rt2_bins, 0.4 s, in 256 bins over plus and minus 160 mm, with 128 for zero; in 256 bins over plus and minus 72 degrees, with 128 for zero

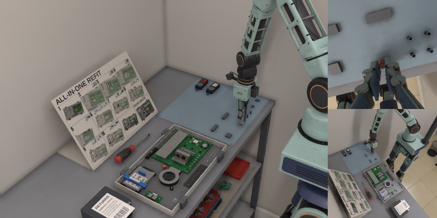R 369 -175 37, 0 -1 -100, 0 -100 1, 10. Base. Camera -136 1072 1077, 47 -65 -60, -83 -56 -3

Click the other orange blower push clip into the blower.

0 132 168 162 128 128 128 254 128 128 128
